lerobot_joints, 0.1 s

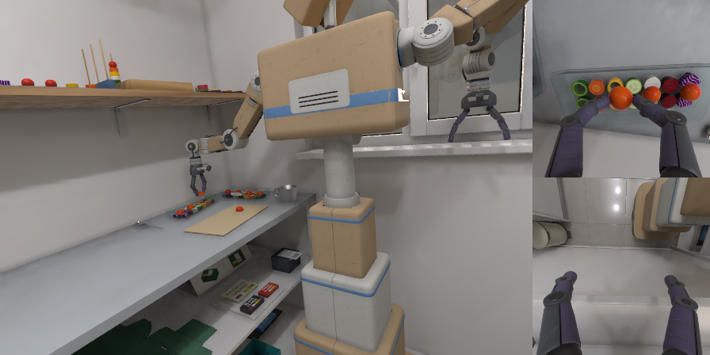R joints -32 128 14 138 -51 5 66, 248 -381 262, 0 0 -100, 0 100 0, 126, tips 0 -74 146, 0 74 147. L joints 1 38 85 54 36 -91 -109, 1 750 85, -1 3 -100, -97 -23 1, 31, tips 0 24 146, 0 -24 147. Torso joints 692. Base. Camera -914 -373 381, 78 59 -18, 58 -81 -12
{"right_j1.pos": -31.7, "right_j2.pos": 128.2, "right_j3.pos": 14.1, "right_j4.pos": 138.3, "right_j5.pos": -51.1, "right_j6.pos": 5.3, "right_j7.pos": 65.7, "right_grip.pos": 100, "right_thumb_x.pos": 0.0, "right_thumb_y.pos": -74.4, "right_thumb_z.pos": 146.1, "right_index_x.pos": 0.0, "right_index_y.pos": 73.6, "right_index_z.pos": 146.7, "left_j1.pos": 1.3, "left_j2.pos": 38.5, "left_j3.pos": 85.3, "left_j4.pos": 54.4, "left_j5.pos": 35.5, "left_j6.pos": -91.5, "left_j7.pos": -108.6, "left_grip.pos": 24, "left_thumb_x.pos": 0.0, "left_thumb_y.pos": 23.6, "left_thumb_z.pos": 146.1, "left_index_x.pos": 0.0, "left_index_y.pos": -23.8, "left_index_z.pos": 146.7, "t1.pos": 692.4, "forward.pos": 0.0, "left.pos": 0.0, "turn_left.pos": 0.0}

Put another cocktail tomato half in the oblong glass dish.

{"right_j1.pos": -31.7, "right_j2.pos": 128.2, "right_j3.pos": 14.1, "right_j4.pos": 138.4, "right_j5.pos": -51.2, "right_j6.pos": 5.2, "right_j7.pos": 65.7, "right_grip.pos": 100, "right_thumb_x.pos": 0.0, "right_thumb_y.pos": -74.4, "right_thumb_z.pos": 146.1, "right_index_x.pos": 0.0, "right_index_y.pos": 73.6, "right_index_z.pos": 146.8, "left_j1.pos": 3.7, "left_j2.pos": 43.4, "left_j3.pos": 86.7, "left_j4.pos": 46.1, "left_j5.pos": 32.3, "left_j6.pos": -86.0, "left_j7.pos": -106.3, "left_grip.pos": 13, "left_thumb_x.pos": 0.0, "left_thumb_y.pos": 19.9, "left_thumb_z.pos": 145.1, "left_index_x.pos": 0.0, "left_index_y.pos": -18.8, "left_index_z.pos": 145.5, "t1.pos": 692.4, "forward.pos": 0.0, "left.pos": 0.0, "turn_left.pos": 0.0}
